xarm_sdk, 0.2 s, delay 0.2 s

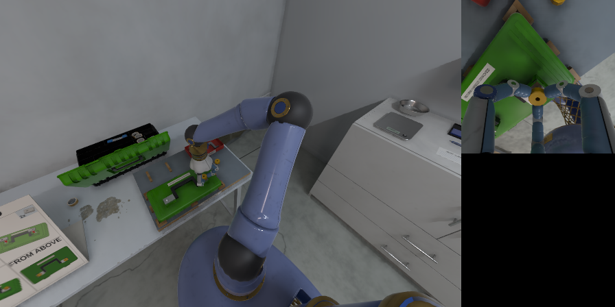R 404 -132 80, 0 -1 -100, -99 -16 0, 23, tips 0 -21 132, 17 9 131, -17 9 132. Base. Camera -2 96 725, 49 -47 -73, -69 -72 0
arm.set_servo_cartesian([404.2, -131.6, 80.3, 179.7, -0.3, -80.9])
arm.set_gripper_position(138)
arm.move_thumb(0.0, -20.6, 132.3)
arm.move_index(16.8, 9.1, 131.3)
arm.move_middle(-16.6, 8.8, 132.3)
base.move(0.0, 0.0, 0.0)

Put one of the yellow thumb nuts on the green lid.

arm.set_servo_cartesian([404.4, -131.7, 80.0, 179.8, -0.3, -99.4])
arm.set_gripper_position(48)
arm.move_thumb(0.0, -17.4, 129.9)
arm.move_index(12.1, 6.2, 128.7)
arm.move_middle(-12.1, 6.0, 130.1)
